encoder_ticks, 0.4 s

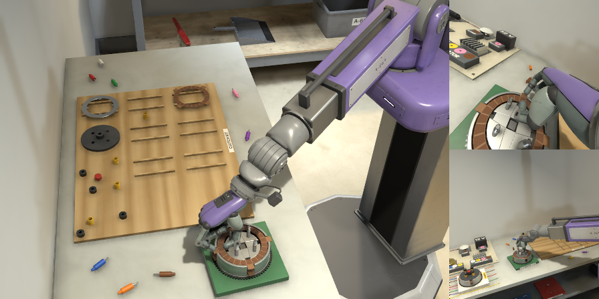R joints -22 78 79 -15 -34 47, 693 261 908, 13 29 -95, 98 -17 9, 1, tips 17 31 105, 18 63 105, 7 33 70, -8 29 64, -17 31 56. Torso joints 705. Base. Camera 997 916 1847, -32 -67 -67, -90 43 0
1794,2931,79,1875,1661,2579,1,17,31,105,18,63,105,7,33,70,-8,29,64,-17,31,56,705,0,0,2048

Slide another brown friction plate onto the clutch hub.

1794,2931,79,1875,1660,2579,5,18,30,105,18,65,105,7,33,70,-8,29,64,-16,31,57,705,0,0,2048
